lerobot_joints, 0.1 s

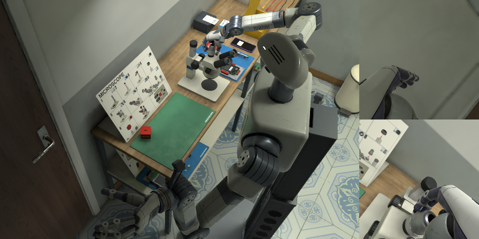R joints 75 112 -99 114 66 -34 32, 358 -578 1066, -1 0 -100, 95 -30 -1, 46, tips 15 16 124, 24 77 126, 6 78 125, -10 40 66, -21 39 60. L joints 25 20 35 142 -15 -63 82, 416 523 1480, 95 27 17, 31 -88 -35, 96, tips 15 12 123, 21 -106 124, 4 -106 125, -13 -107 122, -28 -104 102. Torso joints 861. Base. Camera 187 784 2241, 14 -59 -79, -96 -27 4
{"right_j1.pos": 75.2, "right_j2.pos": 112.5, "right_j3.pos": -98.6, "right_j4.pos": 113.5, "right_j5.pos": 65.6, "right_j6.pos": -34.3, "right_j7.pos": 32.5, "right_grip.pos": 48, "right_thumb_x.pos": 15.0, "right_thumb_y.pos": 16.1, "right_thumb_z.pos": 124.5, "right_index_x.pos": 24.1, "right_index_y.pos": 77.3, "right_index_z.pos": 125.5, "right_middle_x.pos": 6.1, "right_middle_y.pos": 77.5, "right_middle_z.pos": 125.2, "right_ring_x.pos": -9.8, "right_ring_y.pos": 40.5, "right_ring_z.pos": 66.0, "right_little_x.pos": -21.0, "right_little_y.pos": 38.9, "right_little_z.pos": 59.7, "left_j1.pos": 24.9, "left_j2.pos": 19.5, "left_j3.pos": 34.7, "left_j4.pos": 141.9, "left_j5.pos": -14.5, "left_j6.pos": -63.2, "left_j7.pos": 81.9, "left_grip.pos": 100, "left_thumb_x.pos": 15.0, "left_thumb_y.pos": 12.0, "left_thumb_z.pos": 123.1, "left_index_x.pos": 21.1, "left_index_y.pos": -105.6, "left_index_z.pos": 124.2, "left_middle_x.pos": 3.9, "left_middle_y.pos": -106.2, "left_middle_z.pos": 125.3, "left_ring_x.pos": -12.6, "left_ring_y.pos": -106.9, "left_ring_z.pos": 121.5, "left_little_x.pos": -28.2, "left_little_y.pos": -104.4, "left_little_z.pos": 102.2, "t1.pos": 861.5, "forward.pos": 0.0, "left.pos": 0.0, "turn_left.pos": 0.0}

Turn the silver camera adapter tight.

{"right_j1.pos": 71.8, "right_j2.pos": 112.0, "right_j3.pos": -96.4, "right_j4.pos": 107.9, "right_j5.pos": 91.7, "right_j6.pos": -29.2, "right_j7.pos": -3.6, "right_grip.pos": 48, "right_thumb_x.pos": 15.1, "right_thumb_y.pos": 15.5, "right_thumb_z.pos": 124.5, "right_index_x.pos": 24.1, "right_index_y.pos": 77.9, "right_index_z.pos": 125.6, "right_middle_x.pos": 6.1, "right_middle_y.pos": 78.1, "right_middle_z.pos": 125.2, "right_ring_x.pos": -9.8, "right_ring_y.pos": 40.6, "right_ring_z.pos": 65.9, "right_little_x.pos": -20.7, "right_little_y.pos": 38.7, "right_little_z.pos": 59.8, "left_j1.pos": 24.8, "left_j2.pos": 19.4, "left_j3.pos": 34.7, "left_j4.pos": 141.9, "left_j5.pos": -14.6, "left_j6.pos": -63.0, "left_j7.pos": 81.9, "left_grip.pos": 100, "left_thumb_x.pos": 15.0, "left_thumb_y.pos": 12.0, "left_thumb_z.pos": 123.1, "left_index_x.pos": 21.1, "left_index_y.pos": -105.6, "left_index_z.pos": 124.2, "left_middle_x.pos": 3.9, "left_middle_y.pos": -106.2, "left_middle_z.pos": 125.3, "left_ring_x.pos": -12.6, "left_ring_y.pos": -106.9, "left_ring_z.pos": 121.5, "left_little_x.pos": -28.2, "left_little_y.pos": -104.4, "left_little_z.pos": 102.2, "t1.pos": 862.0, "forward.pos": 0.0, "left.pos": 0.0, "turn_left.pos": 0.0}
